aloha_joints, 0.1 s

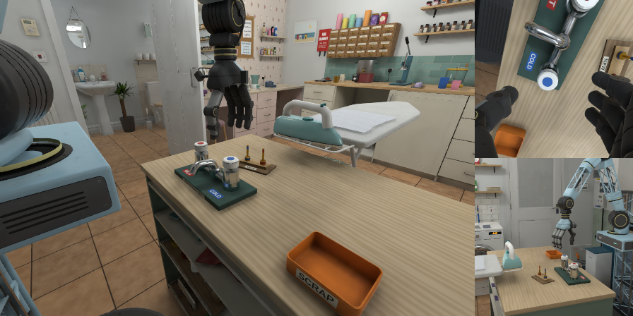R joints 20 13 28 131 -12 37 -2, 513 41 215, 0 -1 -100, 95 32 0, 102, tips 0 -64 176, 30 61 178, 0 61 178, -30 61 178. Torso joints 477. Camera 129 -455 386, 59 70 -40, 76 -65 -1
[0.345, 0.234, 0.487, 2.294, -0.203, 0.650, -0.029, 0.67, 0.000, -0.064, 0.176, 0.030, 0.061, 0.178, 0.000, 0.061, 0.178, -0.030, 0.061, 0.178, 0.477]

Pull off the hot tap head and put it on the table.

[0.203, 0.260, 0.471, 2.284, -0.198, 0.628, 0.259, 0.67, 0.000, -0.064, 0.176, 0.030, 0.062, 0.178, 0.000, 0.062, 0.178, -0.030, 0.062, 0.178, 0.477]
